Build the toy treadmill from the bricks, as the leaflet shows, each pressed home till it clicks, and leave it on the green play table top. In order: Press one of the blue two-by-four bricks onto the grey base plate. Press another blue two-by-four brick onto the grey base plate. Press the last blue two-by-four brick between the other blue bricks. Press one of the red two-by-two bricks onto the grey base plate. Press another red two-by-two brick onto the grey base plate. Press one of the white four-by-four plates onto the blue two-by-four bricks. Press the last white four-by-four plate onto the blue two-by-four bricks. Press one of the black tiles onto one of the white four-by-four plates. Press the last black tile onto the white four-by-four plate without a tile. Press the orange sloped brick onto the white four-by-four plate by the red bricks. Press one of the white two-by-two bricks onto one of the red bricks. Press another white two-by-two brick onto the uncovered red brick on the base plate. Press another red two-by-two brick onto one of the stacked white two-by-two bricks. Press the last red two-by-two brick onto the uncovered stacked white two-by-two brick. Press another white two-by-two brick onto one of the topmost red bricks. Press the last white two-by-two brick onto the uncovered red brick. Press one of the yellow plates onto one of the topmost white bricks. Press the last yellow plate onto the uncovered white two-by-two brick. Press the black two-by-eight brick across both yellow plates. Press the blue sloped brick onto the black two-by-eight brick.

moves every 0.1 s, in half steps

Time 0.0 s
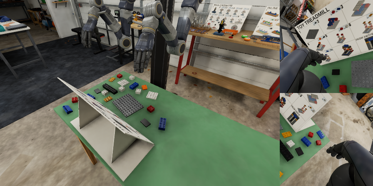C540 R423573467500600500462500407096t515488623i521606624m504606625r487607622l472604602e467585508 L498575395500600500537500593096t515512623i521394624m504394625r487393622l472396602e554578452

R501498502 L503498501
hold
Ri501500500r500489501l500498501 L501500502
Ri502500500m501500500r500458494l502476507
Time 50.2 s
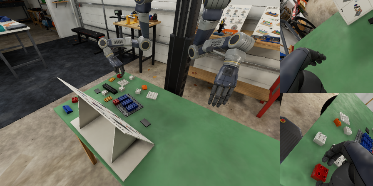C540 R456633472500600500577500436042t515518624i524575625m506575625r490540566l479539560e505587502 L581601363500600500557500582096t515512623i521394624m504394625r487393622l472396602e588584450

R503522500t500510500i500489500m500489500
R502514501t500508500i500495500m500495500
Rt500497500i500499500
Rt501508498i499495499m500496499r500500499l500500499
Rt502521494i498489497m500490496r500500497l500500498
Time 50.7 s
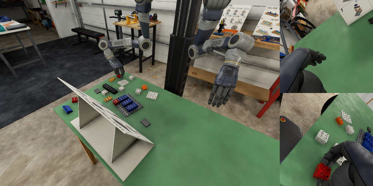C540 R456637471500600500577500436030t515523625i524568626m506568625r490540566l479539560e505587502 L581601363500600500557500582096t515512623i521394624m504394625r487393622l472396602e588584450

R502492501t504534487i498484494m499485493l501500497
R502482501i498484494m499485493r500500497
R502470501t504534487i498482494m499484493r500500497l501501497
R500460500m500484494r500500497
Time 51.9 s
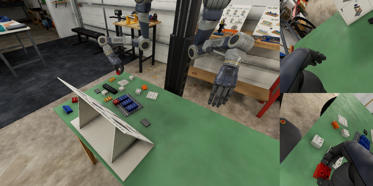C540 R456629470500600500577500436026t515525624i524566625m506567625r490541557l478541552e505587502 L581601363500600500557500582096t515512623i521394624m504394625r487393622l472396602e588584450

R525480438500506500500r500501499l500501499
R534486414500508500500r500502499
R540492401499510502500t503526492i498487496m499487495
R541494399499512502500t503528491i498485496m499486495
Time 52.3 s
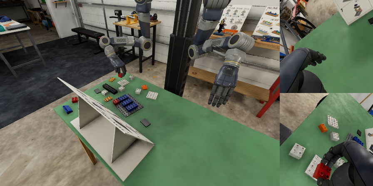C540 R462626456500600501574500432026t515525624i524566625m506566625r490542556l478542551e507587501 L581601363500600500557500582096t515512623i521394624m504394625r487393622l472396602e588584450

R541496399500512500500t503528490
R540498398498512499500
R538502400497514500500t503527491i498486496m500487495e451496519
R538504400497512500500t503526492i498487496m500488495e436494515
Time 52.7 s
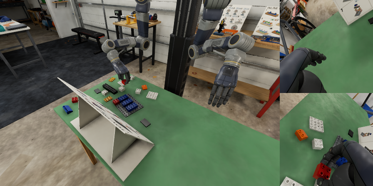C540 R472625431500600501566501425026t515525624i524566626m506566625r490543556l478542551e500587504 L581601363500600500557500582096t515512623i521394624m504394625r487393622l472396602e588584450

R535504410499510502500t503525492e430492500
R532504420497508500500t502524492i498488496m499489495e438490488
R522508438497506500500t502523493
R514510457497504500500m499489496
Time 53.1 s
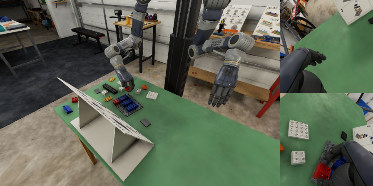C540 R478627413500600501562501422026t515525624i524566625m507566625r490543556l478542551e485584502 L581601363500600500557500582096t515512623i521394624m504394625r487393622l472396602e588584450

R508506478t503524492
R504502493
Rt503525492i498487496m499488495
Rt503526492m499487495
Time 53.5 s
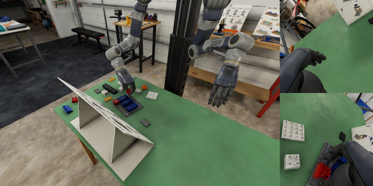C540 R479628410500600500561500421026t515525624i524566625m506566625r490543556l478542551e483584501 L581601363500600500557500582096t515512623i521394624m504394625r487393622l472396602e588584451

hold
R499502502500502500500
R497506500500504500500
R497514500
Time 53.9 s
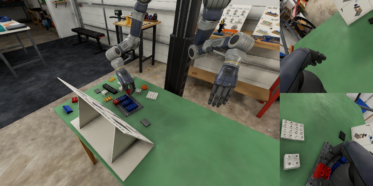C540 R479629410500600500560500420026t515525624i524566625m506566625r490543556l478542551e484584501 L581601363500600500557500582096t515512623i521394624m504394625r487393622l472396602e588584451

R500522500
R502522501
R500516503
R500512503
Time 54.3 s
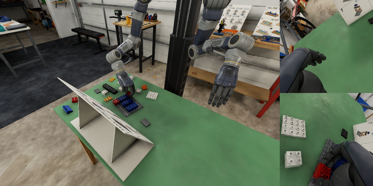C540 R479633410500600500560500420026t515525624i524566625m506566625r490543556l478542551e485584501 L581601363500600500557500582096t515512623i521394624m504394625r487393622l472396602e588584451

R502510501
R500506500
R497502497
hold
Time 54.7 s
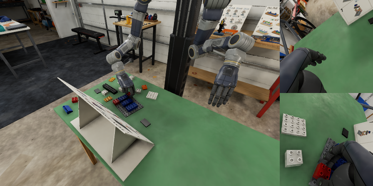C540 R479634409500600500560500420026t515525624i524566625m506566625r490543556l478542551e484584500 L581601363500600500557500582096t515512623i521394624m504394625r487393622l472396602e588584451

hold
hold
hold
R502502501499498502500t503531489i497485495m500486495
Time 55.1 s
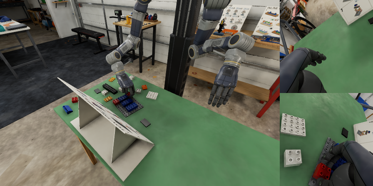C540 R479634409500600500560500420026t515525624i524566625m506566625r490543556l478542551e484584500 L581601363500600500557500582096t515512623i521394624m504394625r487393622l472396602e588584450

R502502501500496500500t503533487i497483494m500485494
R502506501t503534487
R502508501500498500500
R502512504
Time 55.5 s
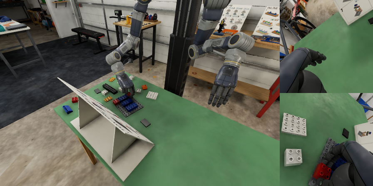C540 R479635409500600500562500421025t515525624i523566625m507566625r490543556l478542551e483584500 L581601363500600500557500582096t515512623i521394624m504394625r487393622l472396602e588584450

R503516505502500501500
R502518504
R503518505
Rm498484493
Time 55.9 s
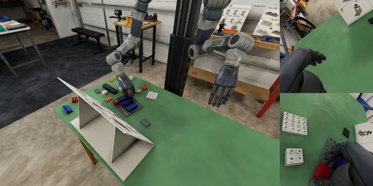C540 R479635409500600500561500421025t515525624i523566625m507566625r490543556l478542551e484584500 L581601363500600500557500582096t515512623i521394624m504394625r487393622l472396602e588584450

hold
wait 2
R500508503t503526491i499487496m500488495
R500500500t501509498i500496499m500496499
R500500500t500499500i500501500m500501500
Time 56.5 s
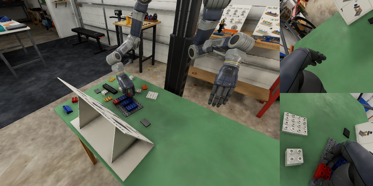C540 R479635409500600500562500421026t514524624i523566625m505566625r490543556l478542551e484584500 L581601363500600500557500582096t515512623i521394624m504394625r487393622l472396602e588584450

R500496503498500499500t500498500i500502500m500502500
R500478503t500498500i500503500m500503500
R502458501t500497500i500504500m500504500
R500448500t500495500i500507500m500507500r500498504l500498504
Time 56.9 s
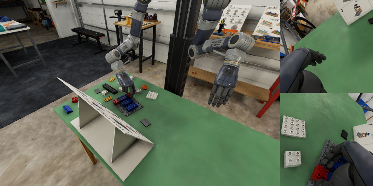C540 R479631409500600500562500421033t514521624i523569625m505569625r490543556l478542551e484584500 L581601363500600500557500582096t515512623i521394624m504394625r487393622l472396602e588584450

R500452503m501506500r500499504l500499503
R502470501t501498500r500498507l501498506
Rl501500503
R502498501r500499505l500500503
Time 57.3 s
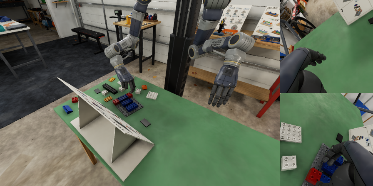C540 R479624409500600500562500421042t515518624i523575625m506575625r490540563l479540556e482583500 L581601363500600500557500582096t515512623i521394624m504394625r487393622l472396602e588584450

Rr500500502l500500502
Rr500500502
Rt500497501i500505501m500496499
Rt500488502i498515502m499481488
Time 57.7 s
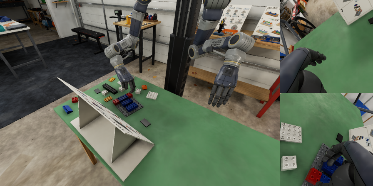C540 R479624409500600500562500421045t515515625i523579626m506572624r490540566l478540558e482583500 L581601363500600500557500582096t515512623i521394624m504394625r487393622l472396602e588584450

Rt500478501i495521501m499473471l500499501
Rt500476498i494523498m500476457
Rt500483497i494515497m501488469
Rm501496485
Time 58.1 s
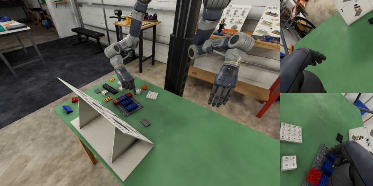C540 R479624409500600500562500421070t515490624i516605624m506544580r490540566l478539559e482583500 L581601363500600500557500582096t515512623i521394624m504394625r487393622l472396602e588584450

Rm500499494
Rm500500495l501500500
R504500501500498500500t500503501i500496501
R523504503500492500500t500511501i500488501
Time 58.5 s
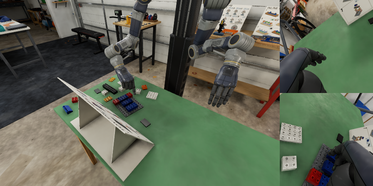C540 R480624409500600500563500422066t515490624i515599626m506543574r490540566l479539559e482583500 L581601363500600500557500582096t515512623i521394624m504394625r487393622l472396602e588584450

R545510506500486500500t500511501i500489500e507502504
R570514506499474502500t500511500i500492498
R589516508500460500500t500509496i500491489
R598518510500452500500t500510489i500495492
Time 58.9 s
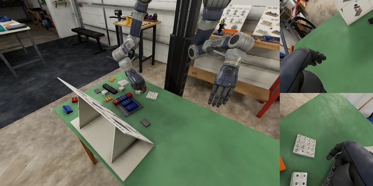C540 R496628410500600500579500439042t515506622i515584619m506543574r490540566l479539559e483584499 L581601363500600500557500582096t515512623i521394624m504394625r487393622l472396602e588584451

R593520509500452500500t500505493i500497492
R582518508500460500500t500502494
R567518506500470500500t500503499i500497499
R549516507500480500500t499501498i500500499
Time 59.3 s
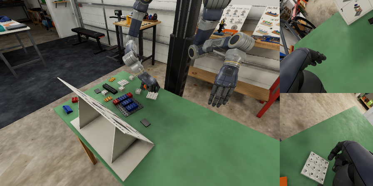C540 R512632412500600500593501463036t515511615i515582615m506543574r490540566l479539559e480583494 L581601363500600500557500582096t515512623i521394624m504394625r487393622l472396602e588584451

R532516505500488500500t500500499i500501500
R516510503
R506502502
hold
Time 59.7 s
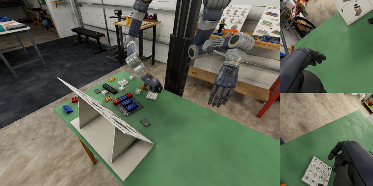C540 R515634412500600500594501466037t515511614i515583615m506543574r490540566l479539559e481583493 L581601363500600500557500582096t515512623i521394624m504394625r487393622l472396602e588584451

hold
R499516502
R500530500
R502530501
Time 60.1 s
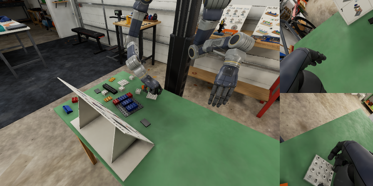C540 R515638412500600500594500466038t515511614i515583615m506543574r490540566l479539559e481583493 L581601363500600500557500582096t515512623i521394624m504394625r487393622l472396602e588584451

R502522501
R500518503
R500514503
R500508503
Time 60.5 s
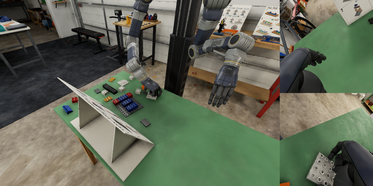C540 R515641412500600500594500466038t515510614i515584615m506543574r490540566l479539559e482583493 L581601363500600500557500582096t515512623i521394624m504394625r487393622l472396602e588584451

Ri500499500
hold
Ri500498500
Rt500504500i500494500
Rt500506499i500493499m500500498r500500498l500500499
hold
Rm500500497r500500498l500501498
Rt500505500i501495500r500501498
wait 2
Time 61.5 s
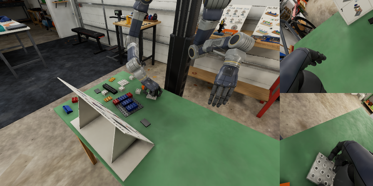C540 R515641412500600500594500466037t515511613i515582614m506543571r490541563l479540557e482583493 L581601363500600500557500582096t515512623i521394624m504394625r487393622l472396602e588584450

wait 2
R500502503
R500496503
R500488503
R500480503
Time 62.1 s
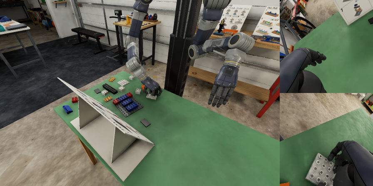C540 R515640412500600500594500466034t515513613i515581614m506543571r490541563l479540557e482583493 L581601363500600500557500582096t515512623i521394624m504394625r487393622l472396602e588584450

R502470501t500504499i500495499e490496500
R502464501t500505499m500500499r500500499l500500499
R499476502t501506499i501494499
Rt500507499i501493498r500500499
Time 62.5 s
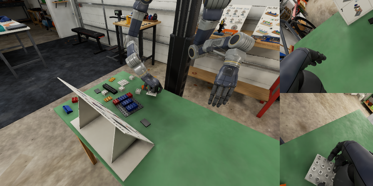C540 R515634412500600500594500466034t515513613i515581614m506543570r490541562l478540556e480583493 L581601363500600500557500582096t515512623i521394624m504394625r487393622l472396602e588584451

Rt500508499i501492498m500500499r500500499
Rt500509499i501491498l500500499
R502498501
R494494501500502500500t500511498i501490498m500501499r500501499
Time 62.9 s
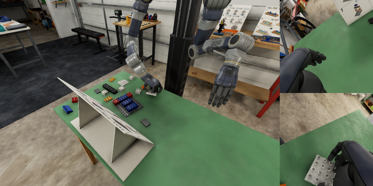C540 R515634412500600500594500466034t515513613i515581614m506543569r490541561l478540555e480583493 L581601363500600500557500582096t515512623i521394624m504394625r487393622l472396602e588584451

R472480493504508498500t500512498i501489498m500501498
R446470484508516496500i502488497r500500499l501501499
R413470473514528493500t501513498i502487497r500500499
R389474466519540490500t501514497
